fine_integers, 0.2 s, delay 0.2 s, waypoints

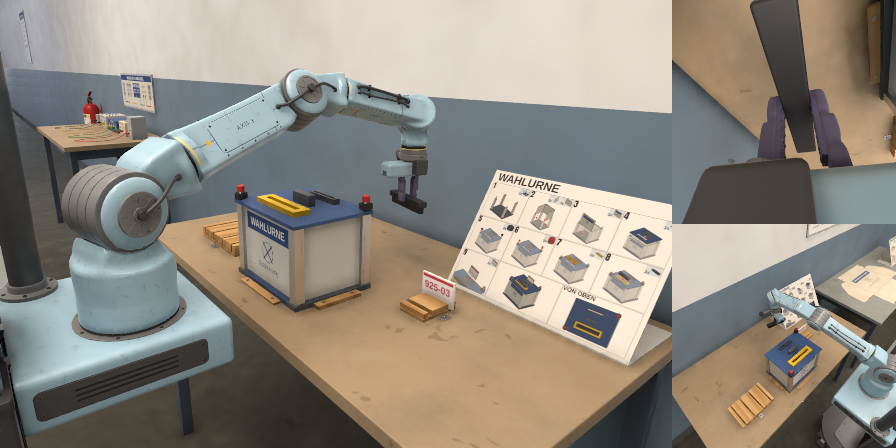R 757 78 998, 0 -1 -100, -97 23 0, 21. Camera -97 -738 1297, 58 76 -31, 80 -60 1
75702,7754,99797,19424,-24646,114,2085

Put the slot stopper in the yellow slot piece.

70506,9173,106797,19455,-24588,93,11
